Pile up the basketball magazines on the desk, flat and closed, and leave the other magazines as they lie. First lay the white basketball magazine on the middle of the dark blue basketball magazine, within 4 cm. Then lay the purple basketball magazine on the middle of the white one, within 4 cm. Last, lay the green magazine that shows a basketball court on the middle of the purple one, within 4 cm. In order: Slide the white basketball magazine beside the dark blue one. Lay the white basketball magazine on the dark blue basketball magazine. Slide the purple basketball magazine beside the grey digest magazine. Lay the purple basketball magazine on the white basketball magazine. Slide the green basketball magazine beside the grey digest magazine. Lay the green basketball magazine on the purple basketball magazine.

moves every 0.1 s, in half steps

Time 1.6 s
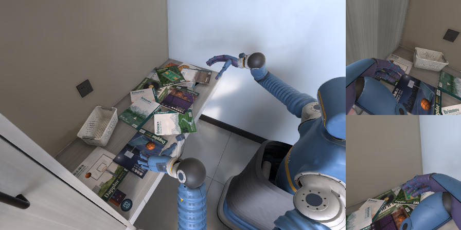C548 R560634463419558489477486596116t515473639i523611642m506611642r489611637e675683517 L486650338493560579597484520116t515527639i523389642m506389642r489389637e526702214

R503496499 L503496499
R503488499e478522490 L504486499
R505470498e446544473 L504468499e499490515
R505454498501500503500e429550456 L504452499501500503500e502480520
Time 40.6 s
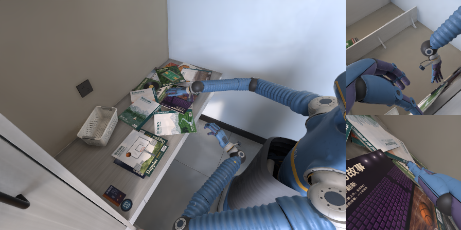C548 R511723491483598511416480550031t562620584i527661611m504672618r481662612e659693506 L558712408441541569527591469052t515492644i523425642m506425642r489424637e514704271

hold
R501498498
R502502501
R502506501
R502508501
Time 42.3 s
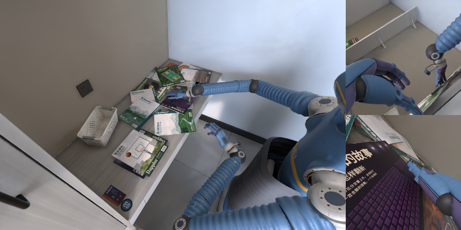C548 R511731492482598511416478550033t562620584i527662610m504675615r481663611e660696505 L558712408441541569527591469052t515492644i523425642m506425642r489424637e514704271

Rm500496505
R501494498499500497500
Rm500497503
Rm500497503r500500499
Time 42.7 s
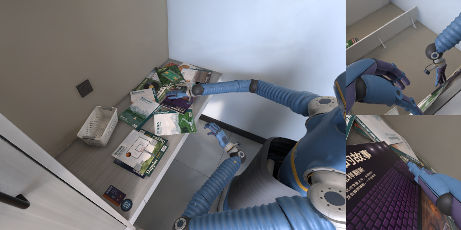C548 R511731492482598511416479550031t562620584i527661611m505673617r481663613e660696505 L558712408441541569527591469052t515492644i523425642m506425642r489424637e514704271

Rm500497503
hold
R501504498m500497504
R501508496
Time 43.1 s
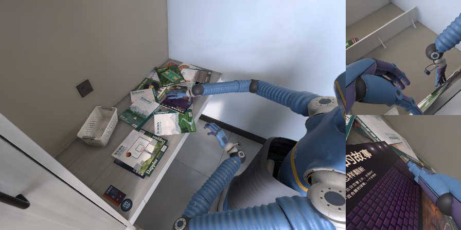C548 R511731492482598511416478550032t562620584i527661610m505673616r481663612e660696505 L558711408441541569527591469052t515492644i523425642m506425642r489424637e514704271

R512506489
R525502483497500497500
R538502477r501499502
R543504473497500497500i500498503m499496504
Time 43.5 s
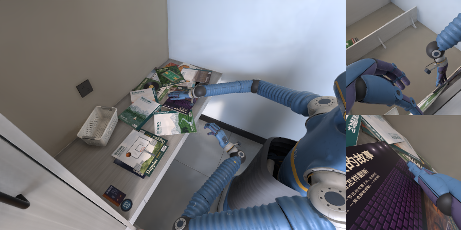C548 R516732489481598511416478550032t562620584i527662609m505674616r482664610e664697506 L558712408441541569527591469052t515492644i523425642m506425642r489424637e514704271

R540504476
R530502481i499498503m499495506r500497503
R519504488m499494507r500497503
hold
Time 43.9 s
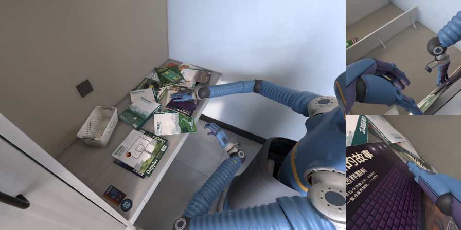C548 R522732486481598511416478549033t562620584i527662610m504675615r482663611e669698507 L558712408441541569527591469052t515492644i523425642m506425642r489424637e514704271

R503502497i500497503r500497503
Rm500493508r500497504
R503502497i500498501m500492508
R513504492i500498502m500492509
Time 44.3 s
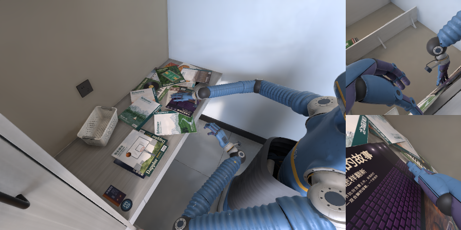C548 R522732486481598511416478549032t562620584i527661611m504674616r481663612e669698507 L558712408441541569527591469052t515492644i523425642m506425642r489424637e514704271

R526506486496500494500m500492509
R538506482496498494500i500498503m500492509
R541504479i500498503m500491510r501497504
R537504479496498494500m500490510
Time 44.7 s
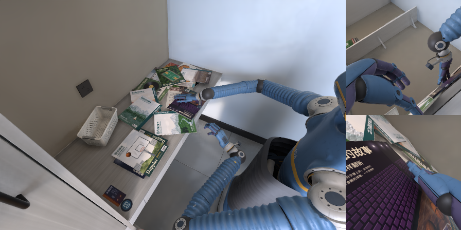C548 R529732482481598511415478549032t562620584i527662610m504674616r482663613e674698508 L558712408441541569527591469052t515492644i523425642m506425642r489424637e514704271

R529504483r501498502
R519506488
Ri500498502m500491509
Rr500498502
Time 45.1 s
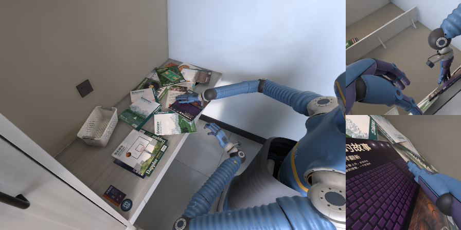C548 R532731480481598510415478548032t562620584i527662610m504673616r482663613e677698508 L558712408441541569527591469052t515492644i523425642m506425642r489424637e514704271

Ri500497503
Ri500496504
Rm500491510
R511508487496502492500
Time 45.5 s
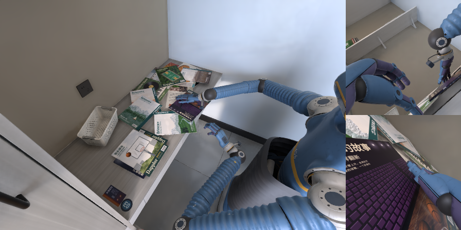C548 R532731480481598511415478548032t562620584i527661610m504673617r482662613e677698508 L558712408441541569527591469052t515492644i523425642m506425642r489424637e514704271

R522508474m500490511r499498502
R530506462496504492500i501497504
R532506458496506492500
R527506461496506492500r500499501
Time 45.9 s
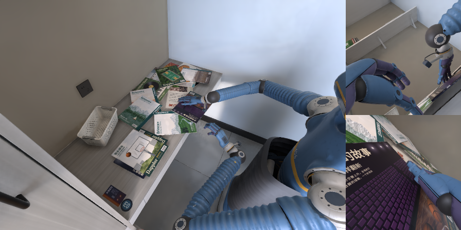C548 R537731473482598511417479551032t562620584i527661611m504673617r481662613e678699508 L558712408441541569527591469052t515492644i523425642m506425642r489424637e514704271

R522504467496506492500m501490511
R514506479
R507506487i500497503
hold
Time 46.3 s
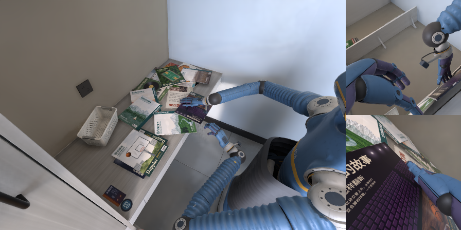C548 R539731470483598512418479553031t562620584i527660612m504673617r481662613e678700507 L558712408441541569527591469052t515492644i523425642m506425642r489424637e514704271

Rr501500500
Rm502489510
R501502496
R496482501i500499502
R488456509
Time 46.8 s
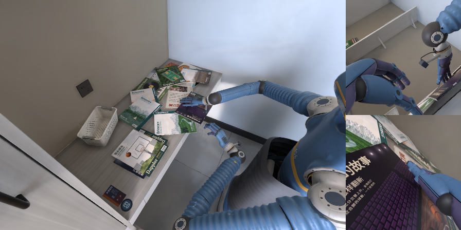C548 R539730471483598511418480553029t562620584i527659613m504669620r482662613e677700507 L558712408441541569527591469052t515492644i523425642m506425642r489424637e514704271

R478444539497498497500i499500500m501493507r500501500e484472509
R470446572500498500500i500501498m500501500e497464514 L502498501
R470464598501496503500i500502497m499507493e510470514 L509502516502500501500
R474482605502496505500m499508492r499501498e518480510 L519508536503498503500
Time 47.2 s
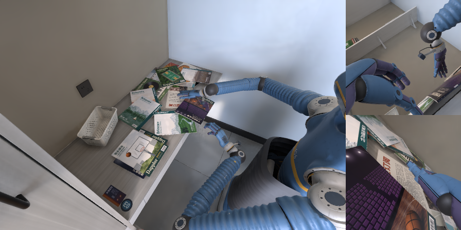C548 R533720484483598511417480552027t562620584i527660612m505666624r482663612e677693510 L558712410441540570527591470052t515492644i523425642m506425642r489424637e514704273

R474490610504496508500m499506493r499502497e518486509 L530518559504496506500
R472488609504496508500e513486507 L537520576508496507500e523542597
R474490610504496508500r500501498 L540522584508496507500e530544602
R475490608504496508500m500501500 L540522584508496507500e534542601
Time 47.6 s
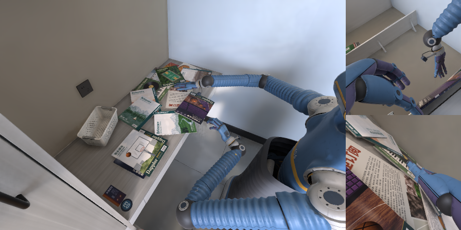C548 R527719508479597512416476549031t562620584i527661611m504672617r482662614e680689511 L565716425437534569523594475052t515492644i523425642m506425642r489424637e519713292

R473490607504496508500 L542522585508496507500e539538601
R473490607504496508500 L542524585508496507500e542536597
R473488607504496508500 L537522583508498507500e543530589
R473492607504496508500 L530522576506498506500e541526578
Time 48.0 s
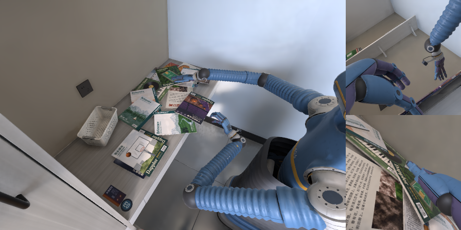C548 R522718531474596513416471545031t562620584i527661611m504673618r482659617e678687512 L574721443433527569519596481052t515492644i523425642m506425642r489424637e528720312

R473490607506496508500 L511516559505498504500e528512554
R473490607506498508500 L491510539e512502527
R473488607504498508500 L485502518
R474490603504496506500
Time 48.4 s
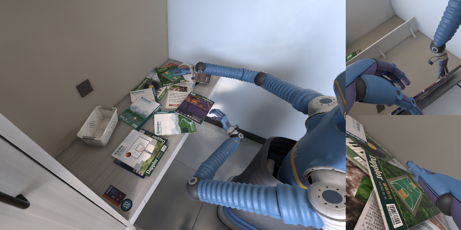C548 R516717555469594514416466542031t562620584i527661611m504672618r482659617e672684512 L573724453432524569517597483052t515492644i523425642m506425642r489424637e531722320

R478492588504496506500
R484492564504498506500
R493494533
R498494512
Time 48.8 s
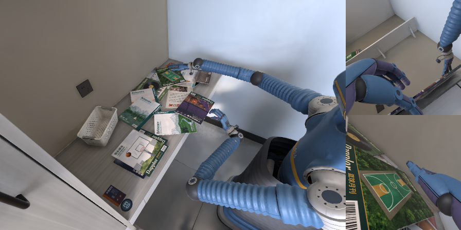C548 R512716570466593515416463540031t562620584i527661611m504672618r482659617e665683511 L573724453432524569517597483052t515492644i523425642m506425642r489424637e531722320

hold
L501498498
R501496496
hold
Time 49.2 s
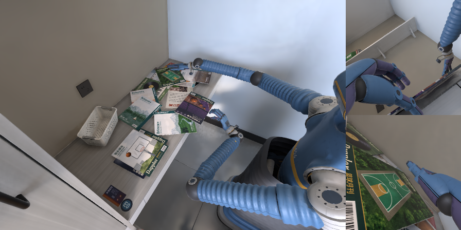C548 R512716570466593516416463540031t562620584i527661611m504672618r482659617e665683511 L573724453432524569517597483052t515492644i523425642m506425642r489424637e531722320

hold
R501494496
hold
R501496496
R501496496
hold
L493496502
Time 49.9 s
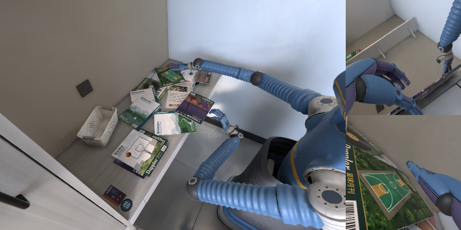C548 R512716570466593516416463540031t562620584i527661611m504672618r482659617e665683511 L573724453432524569517597483052t515492644i523425642m506425642r489424637e531722320

L477496511
L463496521e490486503
L453496526e488480504
L453496526t500497500i500503500m500503500r500503500e490482505
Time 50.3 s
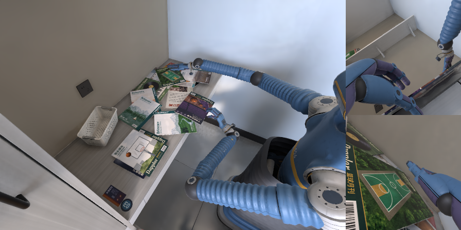C548 R512716570466593516416463540031t562620584i527661611m504672618r482659617e665683511 L566724457432524569517597483052t515492644i523425642m506425642r489424637e530719320

L459496521t500495500i500505500m500505500r500505500e492488504
L471496515
Lt500495500i500504500m500505500r500505500
Lt500501500i500504500m500505500r500505500
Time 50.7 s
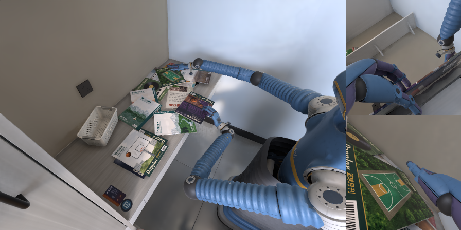C548 R512716570466593516416463540031t562620584i527661611m504672618r482659617e665683511 L560724461432524569517597483041t515486644i523431642m506430642r489429637e528717320

L501496498t500501500i500504500
Lt500502500i500504500m501504500r500505500
Li500504500m501504500r500505500
Li500504500m500504500
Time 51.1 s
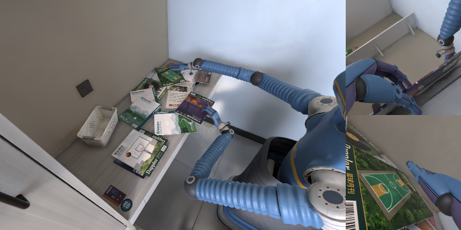C548 R512716570466593516416463540031t562620584i527661611m504672618r482659617e665683511 L560724461432524569517597483037t515488644i523436642m506436642r489436637e528717320

Li500504500m500505500r500505500
Li500504500m500505500r500504500
Li500504500m500501500r500505500
Li500505500m500499500r501500500
Lt500494501i499502499m500502499r501501500
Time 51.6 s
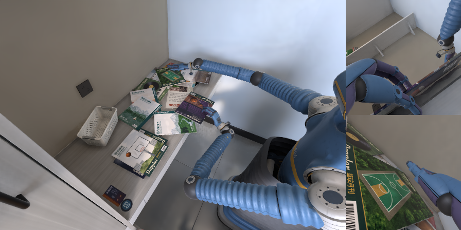C548 R512716570466593516416463540031t562620584i527661611m504672618r482659617e665683511 L560724461432524569517597483033t515488644i523441642m506439642r489441638e528717320

Lt501476501i498510495m500507497r500503499
Lt502459498i497518491m499512495r500505498
Lt502457495i497523489m499514494r500508497
Lt502463494i496527489m499517494
